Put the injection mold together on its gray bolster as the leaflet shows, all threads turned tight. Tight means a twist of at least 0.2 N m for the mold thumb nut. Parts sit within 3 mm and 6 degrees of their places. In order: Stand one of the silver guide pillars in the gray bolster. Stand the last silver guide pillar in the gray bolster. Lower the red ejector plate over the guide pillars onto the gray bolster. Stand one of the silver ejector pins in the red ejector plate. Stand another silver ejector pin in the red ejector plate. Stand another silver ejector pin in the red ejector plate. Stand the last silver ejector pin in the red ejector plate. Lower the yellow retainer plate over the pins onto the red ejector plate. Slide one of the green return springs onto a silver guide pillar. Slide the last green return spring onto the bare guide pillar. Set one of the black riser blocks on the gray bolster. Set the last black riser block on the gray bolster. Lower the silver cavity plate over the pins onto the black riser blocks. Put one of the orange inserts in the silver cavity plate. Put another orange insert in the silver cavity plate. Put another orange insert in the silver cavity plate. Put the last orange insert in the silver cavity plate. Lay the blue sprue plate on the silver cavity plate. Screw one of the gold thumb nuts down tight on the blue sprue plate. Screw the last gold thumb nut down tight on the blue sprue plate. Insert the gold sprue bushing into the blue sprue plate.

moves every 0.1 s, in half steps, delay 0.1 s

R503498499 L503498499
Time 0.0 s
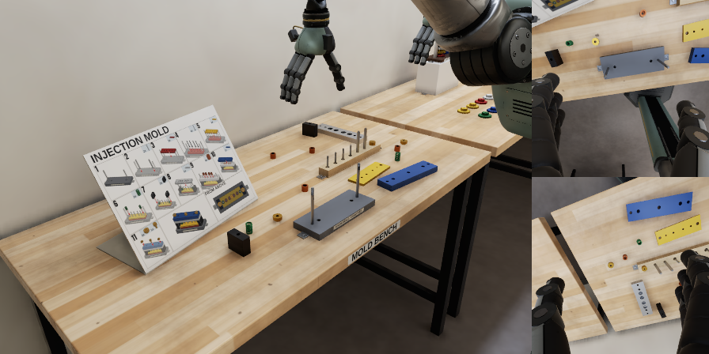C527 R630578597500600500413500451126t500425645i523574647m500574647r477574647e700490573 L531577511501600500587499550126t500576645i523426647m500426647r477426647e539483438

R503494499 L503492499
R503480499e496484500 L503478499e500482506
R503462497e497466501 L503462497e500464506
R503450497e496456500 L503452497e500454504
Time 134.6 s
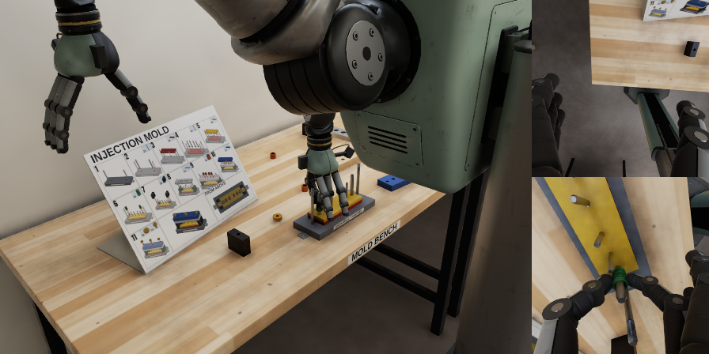C527 R533647499502600495544495410013t500483644i523578645m500514646r477582644e585537537 L436563418501600500572499569126t500576645i523426647m500426647r477426647e462468349

hold
Rt500506499m500491497
Rt500502499m500497499
Rt500499500m500501500
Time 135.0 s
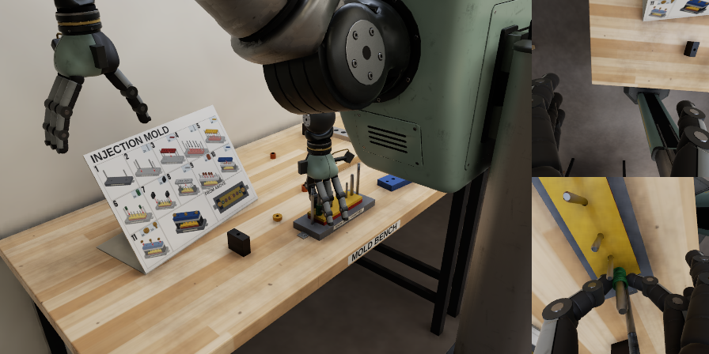C527 R533649499502600495544495411013t500483644i523578645m500514646r477582644e584538537 L436563418501600500572499569126t500576645i523426647m500426647r477426647e462468349

hold
Rt500499500m500501500
Rm500501500
Rt500497500m500503500
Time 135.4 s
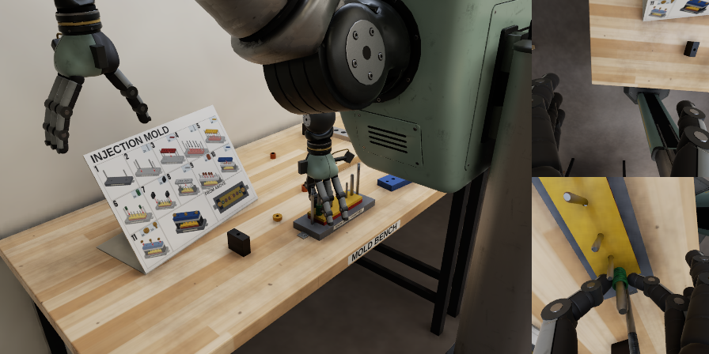C527 R533649499502600495544495411016t500482645i523578645m500516646r477582644e584538537 L436563418501600500572499569126t500576645i523426647m500426647r477426647e462468349

Rt500496500m500503500
Ri500503499m500504500r500503499
Rt500498500i500513493r500511493
Ri500514492m500502500r500514490
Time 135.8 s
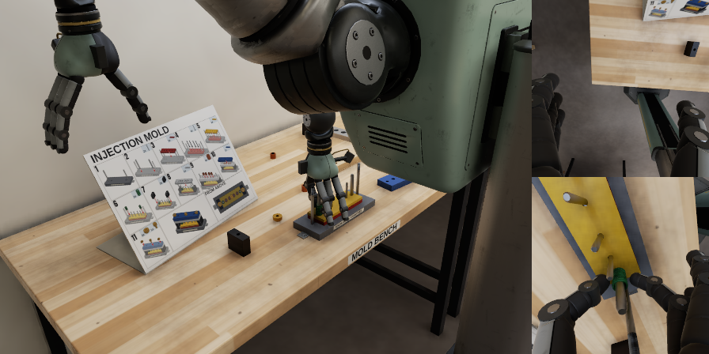C527 R533649499502600495544495410023t500478645i523580645m500519646r477585643e584538537 L436563418501600500572499569126t500576645i523426647m500426647r477426647e462468349

Ri500513491
Ri500512491m500501500r500510492
Ri500511492r500507494
Rr500505496
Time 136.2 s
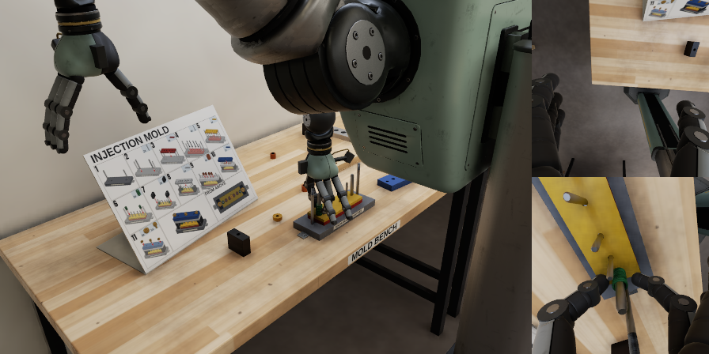C527 R533649499502600495544495410025t500478645i523596634m500520646r477598633e584538537 L436563418501600500572499569126t500576645i523426647m500426647r477426647e462468349

R503496499i500504497
R503474499r500502499
R504448501
R514424514500504500500
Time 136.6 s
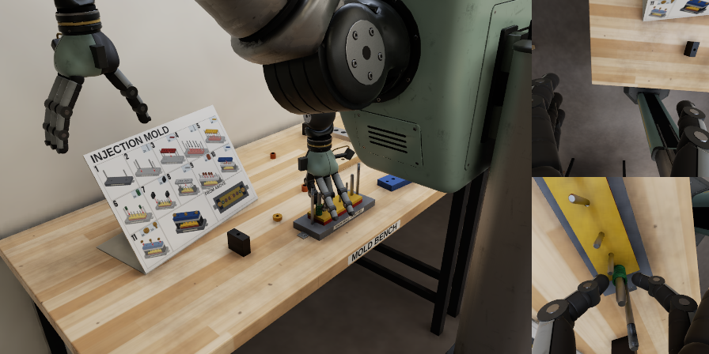C527 R533645499501600495544495410025t500478645i523603629m500521646r477603629e585537537 L436563418501600500572499569126t500576645i523426647m500426647r477426647e462468349

R527412530500510500500
R543422550500516500500r500501499
R555444567500520500500t500498500m500502500e588462507
R563462579498524499500t500496500m500503500e596474502
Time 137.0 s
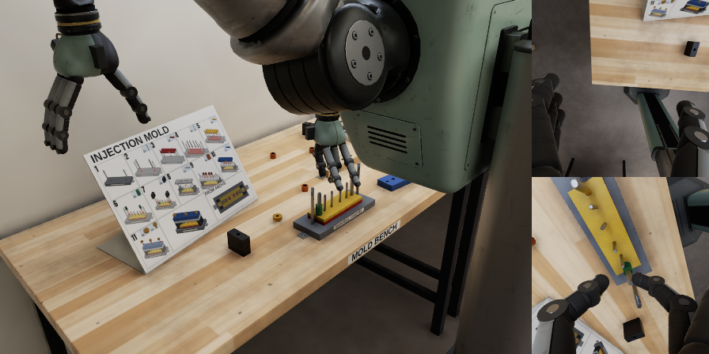C527 R540628507500600495536495407025t500478645i523603629m500521646r477601630e597527540 L436563418501600500572499569126t500576645i523426647m500426647r477426647e462468349

R567476585498526499500t500497500e598490497
R567488585501526498500e591498494
R565496585503526499500e582502490
R565496585503526499500e572502486
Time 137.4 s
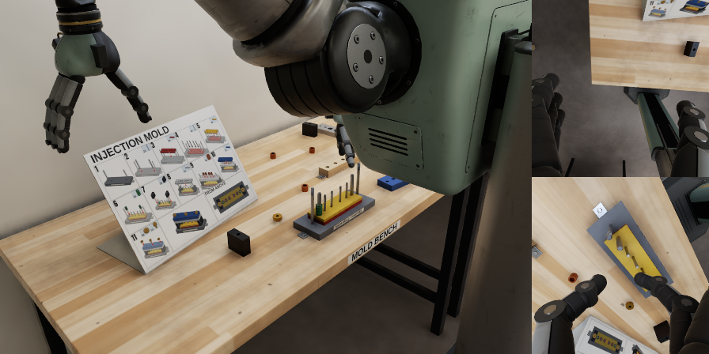C527 R554624526500600494517494402031t500475645i523603629m500524646r477601630e619523539 L437563418501600500572499569126t500576645i523426647m500426647r477426647e462469349

R567498585501526498500e564504485
R567500585500526500500e559506483
R565498585500526500500
R565498585502526501500
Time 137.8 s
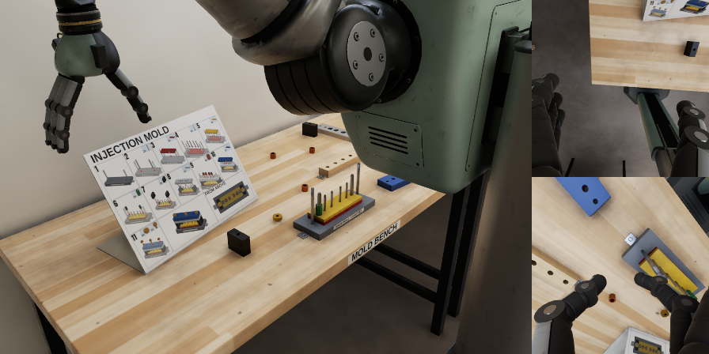C527 R569624545499600494497494400031t500475645i523603629m500524646r477601630e635524535 L437563418501600500572499569126t500576645i523426647m500426647r477426647e462469349

R567498585503526499500
R567498585501526498500
R564498586500528500500
R565502585500526500500
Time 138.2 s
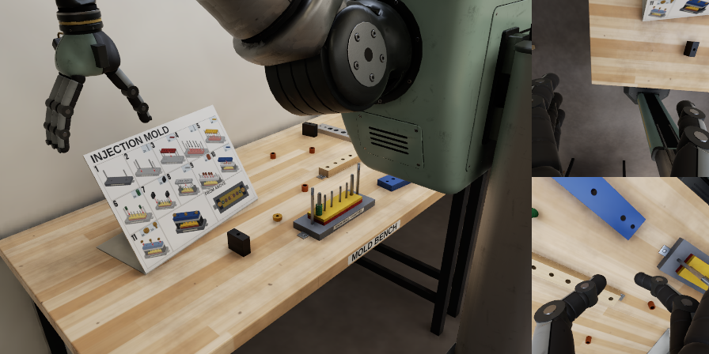C527 R584624564498600494477494403031t500475645i523603629m500524646r477601630e643526532 L437563418501600500572499569126t500576645i523426647m500426647r477426647e462469349

R565504585501526498500e494498504
R564512582503526499500e483496506
R560522580502526501500
R556540574500524500500
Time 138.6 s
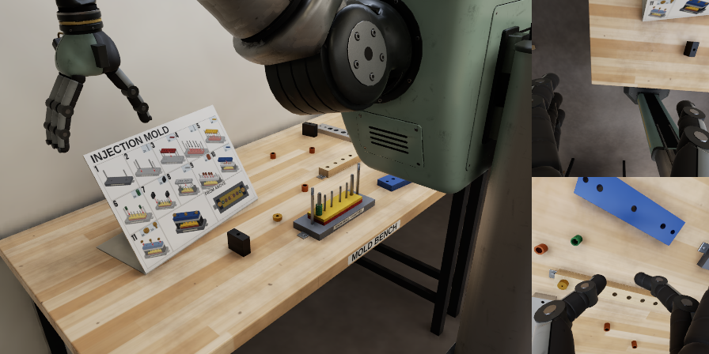C527 R599626583497600495458494409031t500475645i523603629m500524646r477601630e643526532 L437563418501600500572500569126t500576645i523426647m500426647r477426647e462469349

R551556566501520498500
R538576550503516499500
R526590532502512501500
R514580514
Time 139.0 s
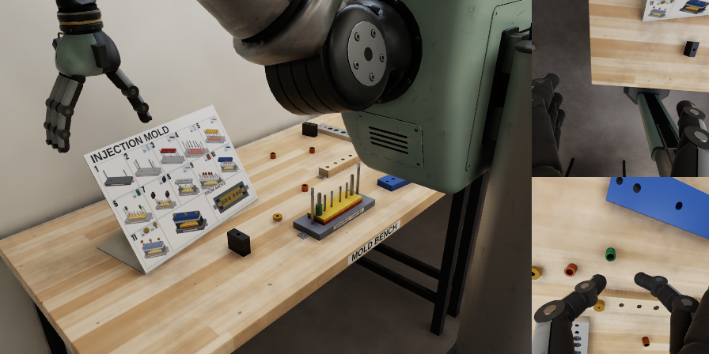C527 R609641596497600495446494416031t500475645i523602629m500524646r477601630e633532536 L437563418501600500572500569126t500576645i523426647m500426647r477426647e462469349

R504560501
R500530496
hold
hold
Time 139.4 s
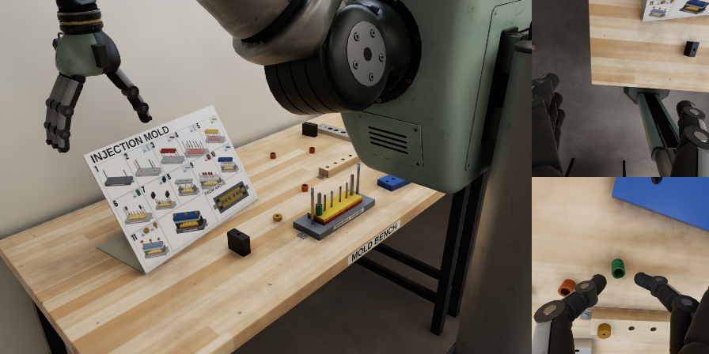C527 R610652597496600495445494417031t500475645i523602629m500524646r477601630e626540537 L437563418501600500572500569126t500576645i523426647m500426647r477426647e462469349

hold
R501498498
hold
R501500496501500498500
R503504497
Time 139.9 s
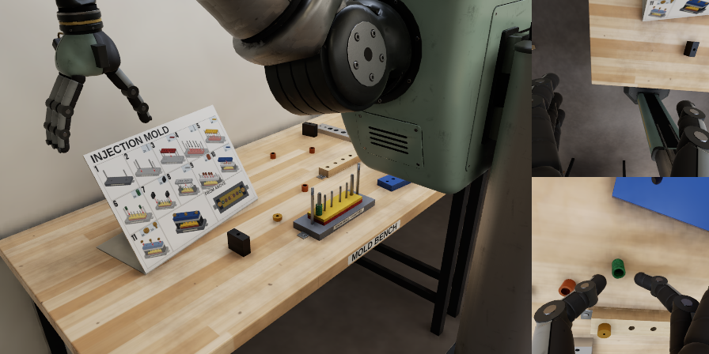C527 R610652597496600496445494417031t500475645i523602629m500524646r477601630e627540537 L437563418501600500572500569126t500576645i523426647m500426647r477426647e462469349

R505510498501500498500
R503516497
R500520496
R500520496
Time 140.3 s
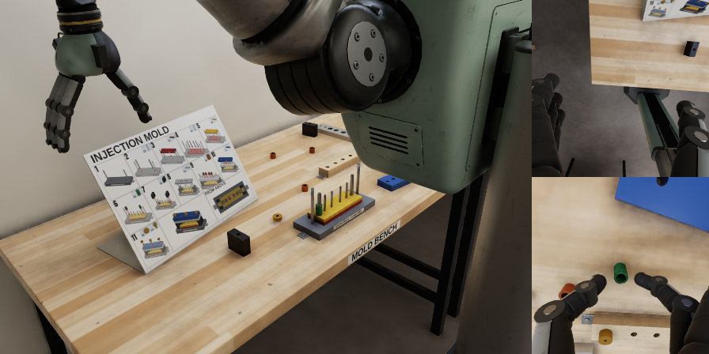C527 R611655597498600496445495417031t500475645i523602629m500524646r477601630e625542537 L437563418501600500572500569126t500576645i523426647m500426647r477426647e462469349

R501514496
hold
R499498497
Rt500502500m500499500
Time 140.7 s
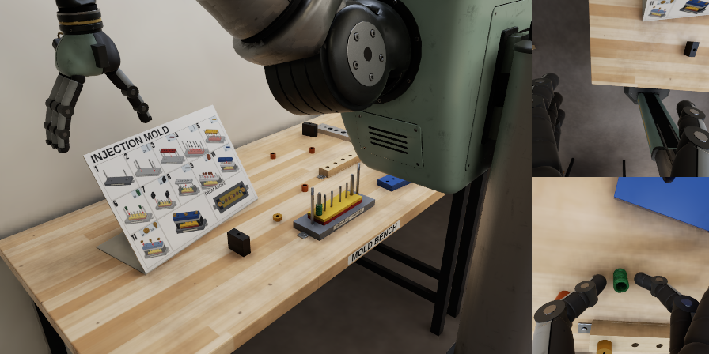C527 R611658597498600496445495417031t500475645i523602629m500524646r477601630e624544537 L437563418501600500572500569126t500576645i523426647m500426647r477426647e462469349

Rt500505500m500495500
hold
Rt500505500m500495500
Rt500505500m500495500
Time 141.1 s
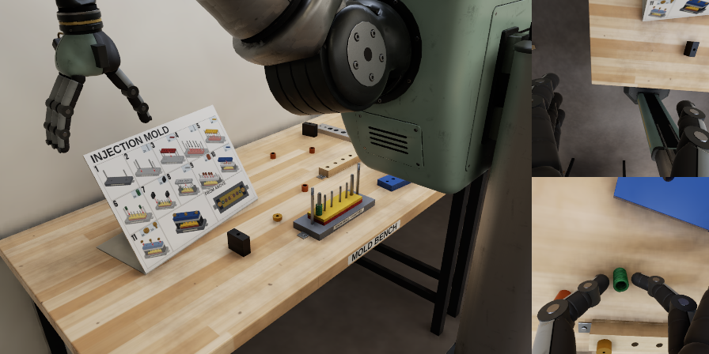C527 R611658597498600496445495417023t500479645i523602629m500520647r477601630e624544537 L437563418501600500572500569126t500576645i523426647m500426647r477426647e462469349

Rt500505500m500495500
Rt500505500m500495500
Rt500505500m500495500
Rt500501499m500497499r500501499
